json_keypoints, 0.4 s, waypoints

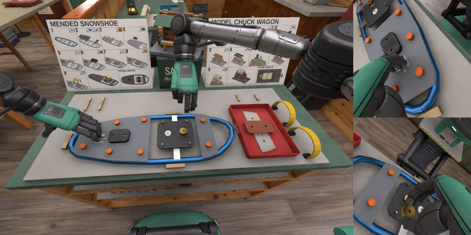R 467 -68 945, 1 0 -100, -100 2 -1, 19, tips 15 31 124, 24 64 125, 6 65 125, -10 43 56, -22 41 51. L 397 321 877, 1 24 -97, 0 97 24, 96, tips 15 29 114, 21 -122 114, 4 -123 115, -13 -123 111, -29 -119 90. Base. Head -3 43. Camera 139 -6 1279, 63 -4 -78, -6 -100 1
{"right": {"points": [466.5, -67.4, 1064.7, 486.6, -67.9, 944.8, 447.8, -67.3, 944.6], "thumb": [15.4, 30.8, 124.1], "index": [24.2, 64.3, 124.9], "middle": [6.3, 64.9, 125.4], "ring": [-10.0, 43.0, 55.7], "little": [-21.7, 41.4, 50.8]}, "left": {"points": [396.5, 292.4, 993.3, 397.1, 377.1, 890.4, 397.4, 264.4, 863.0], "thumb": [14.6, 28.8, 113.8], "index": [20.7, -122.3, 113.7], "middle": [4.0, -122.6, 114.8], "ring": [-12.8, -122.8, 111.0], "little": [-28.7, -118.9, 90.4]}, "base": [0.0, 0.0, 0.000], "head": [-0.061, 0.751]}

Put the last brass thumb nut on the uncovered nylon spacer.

{"right": {"points": [430.5, -20.3, 1048.2, 440.7, -13.7, 928.2, 420.6, -27.3, 928.2], "thumb": [16.2, 41.3, 121.1], "index": [23.2, 59.0, 123.4], "middle": [6.2, 58.9, 123.4], "ring": [-10.3, 42.5, 55.8], "little": [-21.3, 41.4, 50.8]}, "left": {"points": [396.9, 290.9, 985.8, 396.3, 379.2, 885.9, 396.4, 267.5, 854.6], "thumb": [15.2, 28.6, 113.7], "index": [20.7, -122.6, 113.3], "middle": [3.9, -120.4, 117.7], "ring": [-12.9, -122.6, 111.3], "little": [-28.4, -119.0, 90.3]}, "base": [0.0, 0.1, 0.000]}
